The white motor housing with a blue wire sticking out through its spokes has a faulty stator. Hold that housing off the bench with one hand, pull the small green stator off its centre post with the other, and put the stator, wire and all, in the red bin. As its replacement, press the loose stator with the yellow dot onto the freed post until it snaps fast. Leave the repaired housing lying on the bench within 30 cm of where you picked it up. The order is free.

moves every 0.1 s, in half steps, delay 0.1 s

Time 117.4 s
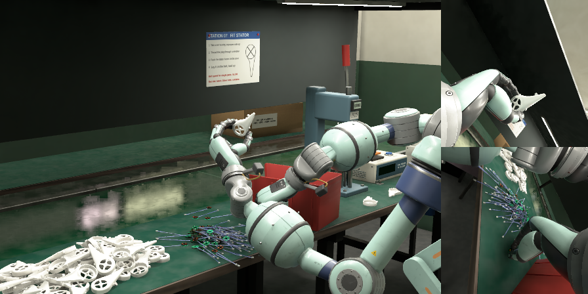C512 R531631629496594534401500490000t514538625i516559626m507544574r490541566e625571662 L510569635542462583586546478034t515481624i524432626m507432626r490457556e570630542

R502502500t501507498i501492498
Rt502507497i502491497m500500498r500500498
Rt502507497i502490497m500500497r500500497
Rt502507497i502491497m500500497
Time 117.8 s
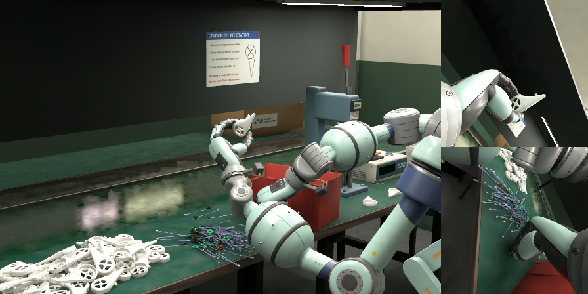C512 R531631629496594534401500490000t514541624i517554625m507544572r490541564e625571662 L510569635542462583586546478034t514481624i524432626m507432626r490457556e570630542

Rt502509497i501491497m500500497r500500497
Ri501490497m500500497r500500497
Rt502511496m500500497
R502498498500500500500t502512496i502489496m500500497r500501497
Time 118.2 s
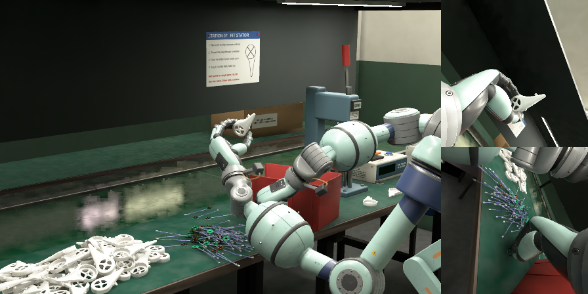C512 R531631629496594534401500490000t514541624i516553625m507544569r490541560e625571662 L510569635542462583586546478034t514481624i524432626m507432626r490457556e570630542

Rt502514495i502488495m500500497
Rt502515495i502487495m500500497r500501498
Rt503516494i503486494m500500497r500501498
hold
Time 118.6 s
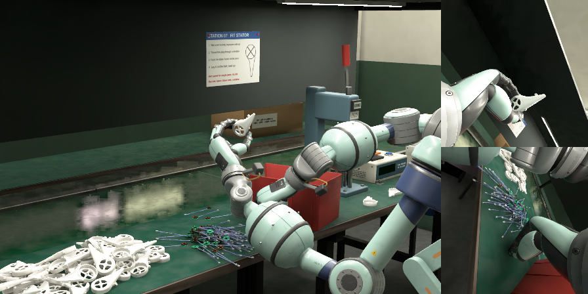C512 R531630629496594534401500490000t514541624i517553625m507544565r490542558e625571662 L510570635542462583586546478034t514481624i524432626m507432626r490457556e570630542

Rt502512495i502489495m499500500r500500501
Rt500504498i499496498m500499505r500499505 Lt502483497
Rt500497500i499503500m500499509r500498508
Rt500496501i499504501r500498507
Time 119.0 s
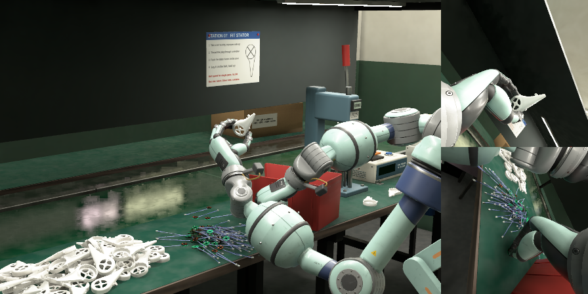C512 R531630629496594534401500490000t515540624i517554625m507543569r490541562e625571662 L510570635542462583586546478034t515481624i524432626m507432626r490457556e570630542

Rt500496501i499504501
Ri499505501m500501502
Rt501497500i499504501
hold
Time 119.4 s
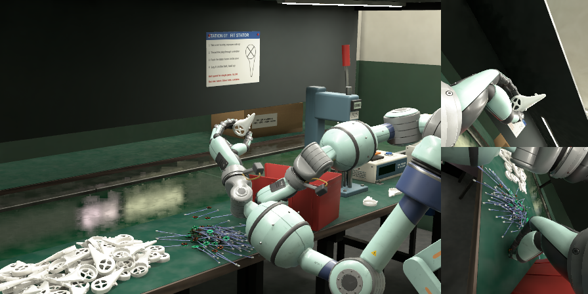C512 R531630629496594534401500490000t515537624i516558626m507544574r490540566e625571662 L510570635542462583586546478034t515481624i524432626m507432626r490457556e570630542

R504502499i500500501
R504504499i500499499e499518494
Ri500498499e501522494
hold
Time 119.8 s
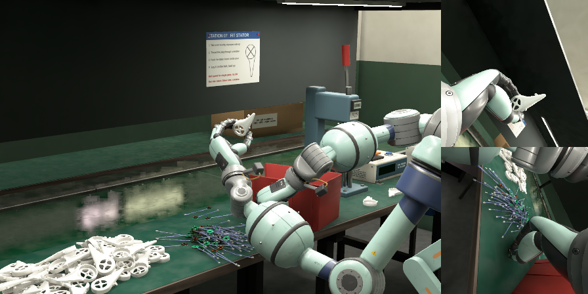C512 R531631629496594534401499489000t515537624i516558626m507544574r490540566e625572662 L510569635542462583586546478034t515481624i524432626m507432626r490457556e570630542

Rt501498501i500498500
Rt501501500i501496499
Rt501506498i501492497m500499498r500501498
Rm500500497
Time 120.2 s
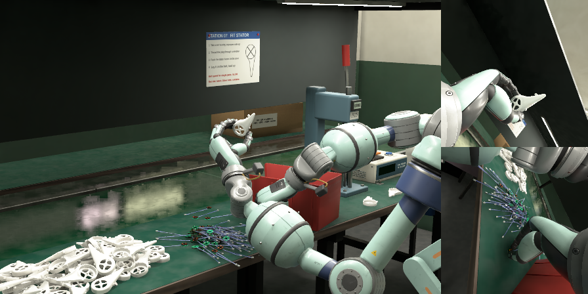C512 R531631629496594534401499490000t515537624i516556625m507544574r490540565e625572662 L510569635542462583586546478034t515481624i524432626m507432626r490457556e570630542

Rt501507498i501493498m500500497r500500497
Rt501506499i501495499m500500497r500500497
Rt501507498i501494498m500500497
Rt501508497i501493497m500500497r500501497
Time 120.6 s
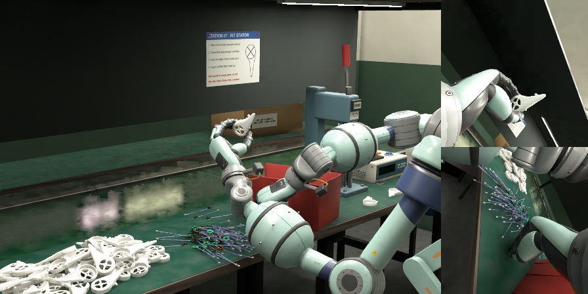C512 R531631629496594534401499490000t515540624i517553624m507544569r490541562e625572662 L510569635542462583586546478034t515481624i524432626m507432626r490457556e570630542

Rt501509497i501492497m500500497
Rt502510496i502491496m500500497r500501498
R504500499t502511496i502490496r500501498
R504496499t502512495i502488495m500501498r500501498 Lt503482496
R502490498t502513495i502487495m500501498r500501498
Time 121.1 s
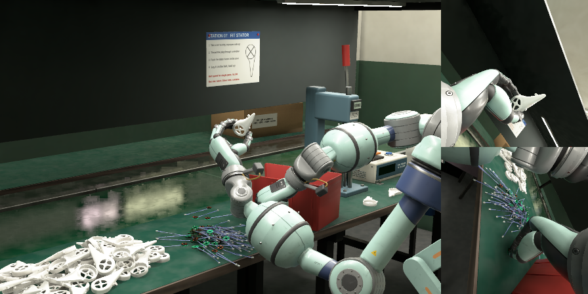C512 R531631629496594534401499490000t515540623i517554624m507544566r490542559e625572662 L510570635542462583586546478034t515481624i524432626m507432626r490457556e570630542

R502482498
R502476498t501509497i501491497m500500498r500501498
R502472498t501504499i501496499
R502472498
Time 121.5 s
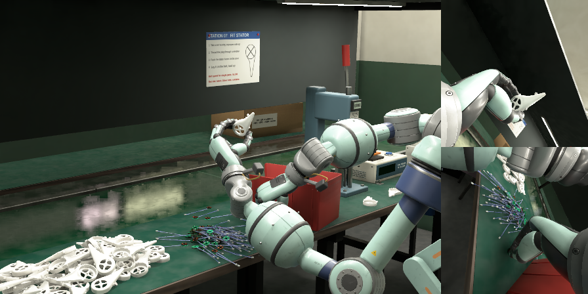C512 R531626629496594534401500490000t515540623i517553625m507545563r490543556e625570662 L510569635542462583586546478034t516481624i524432626m506433626r490457556e570630542

R502474498i501496498
R504484499 Lt500483497m499509497
R504492499
hold
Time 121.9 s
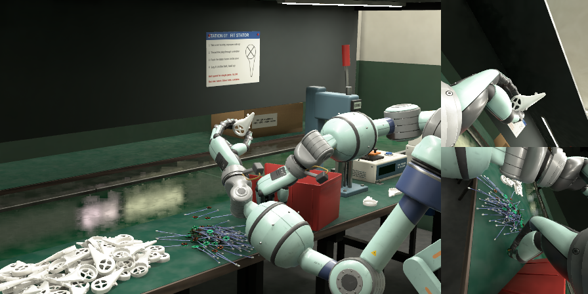C512 R531623629496594534401500490000t515539624i517553624m507545563r490543556e625568663 L510570635542462583586546478034t516481624i524432626m506433626r490457556e570630542

hold
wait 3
R504470501
R506440501
R508414503498502500500
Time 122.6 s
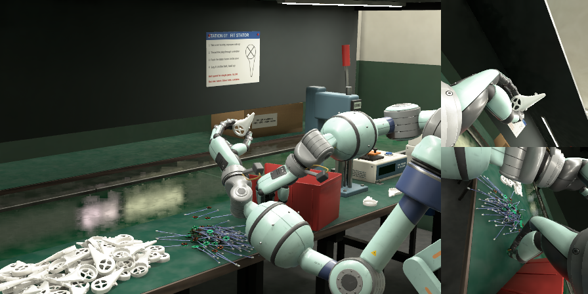C512 R531618630496594534401499490000t515539624i517553624m507545563r490543556e625564664 L510570635542462583586546478034t515481624i524432626m506433626r490457556e570630542

R509400508494504499500
R510398516484508501500e511448520 Le493496517
R506408523475514502500e516446523
R506424527469518503500t500506498e518454523
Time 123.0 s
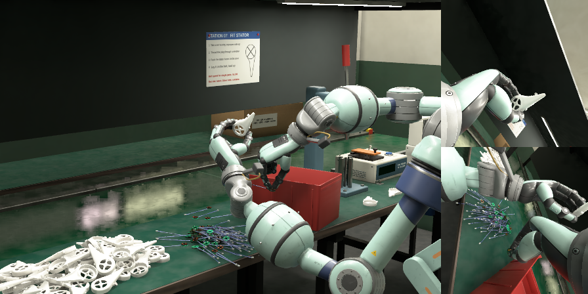C512 R533598632497596526400498494000t515539624i517553624m507545563r490543556e628551669 L510570635542462583586546478034t515481624i524432626m506433626r490457556e571630542

R504440527467518503500t500505499e522466524 Lt500482496
R504452525467518503500e519480521
R504458525467518503500r500499501e517484519
R504462525467520503500e519490519
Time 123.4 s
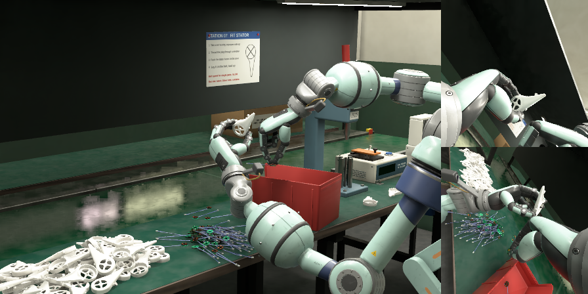C512 R533586637497600502400497509000t515540624i517553624m507545563r490543556e633543674 L510569635542462583586546478033t515481624i524432626m505433626r490457556e570630542

R504464525467520503500e517504519
R502464525467518503500e513510516
R500466524467518503500e510520514
R499466520467518505500
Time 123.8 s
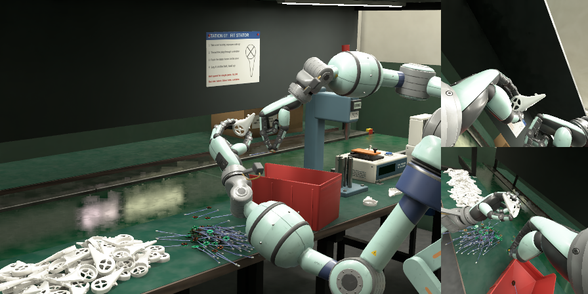C512 R533578642494597478403499523000t515540624i517553624m507545563r490542557e637542679 L510570635542462583586546478033t515481624i524432626m505433626r490457556e571630542

R497470518467518503500
R493470517467518503500
R489472514469518503500
R484476513469518503500
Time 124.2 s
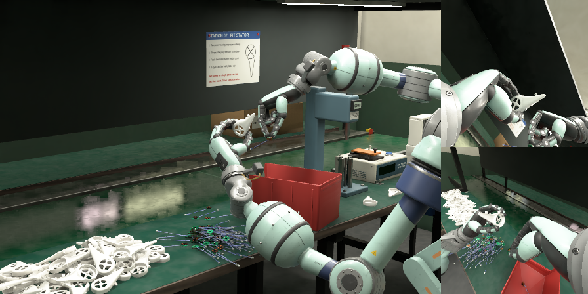C512 R531571646487589456407505536000t515540624i517553624m507545563r490542557e639545681 L510570635542462583586546478033t515481624i524432626m505433626r490457556e571630542

R480478511467520505500
R477480506467520505500
R475480504469518503500
R473482502469518503500
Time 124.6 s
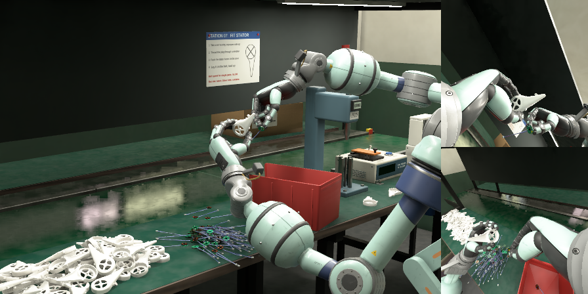C512 R525566648478575438413513547000t515540624i517553624m507545563r490542557e638548680 L510570635542462583586546478033t515481624i524432626m505433626r490457556e571630542

R473484504469518505500
R479488503473514504500
R486490500482512501500
R494494497492506501500
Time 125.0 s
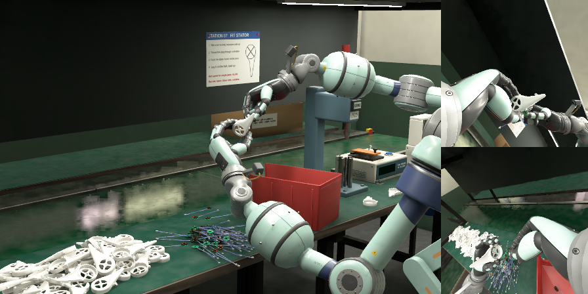C512 R519563649469560426418523553000t515540624i517553624m507545563r490542557e635550678 L510570635542462583586546478033t515481624i524432626m505433626r490457556e571630542

R501496496498502502500
hold
hold
hold
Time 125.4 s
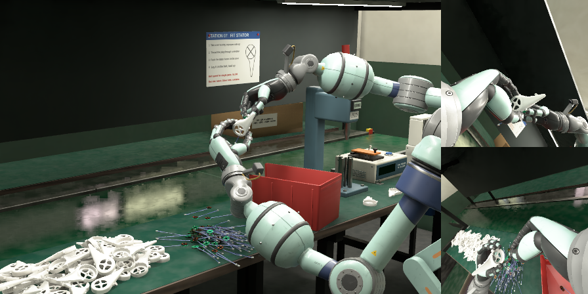C512 R518562649467558425419524554000t515540624i517553624m507545563r490542557e635550678 L510570635542462583586546478033t515481624i524432626m505433626r490457556e571630542

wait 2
R502500488
R499504482e485498483
R496506475e485490481
R494504473e485488479
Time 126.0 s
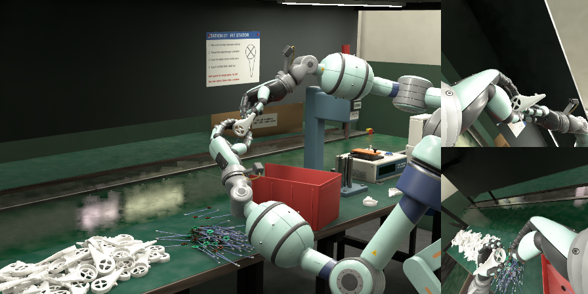C512 R517563647467558425419524554000t515540624i517553624m507545563r490542557e635550678 L510569635542462583586546478033t515481624i524432626m505433626r490457556e571630542

R496506473e483498479
R496504477e483502479
R497504479e481504479
R499504484e481504479
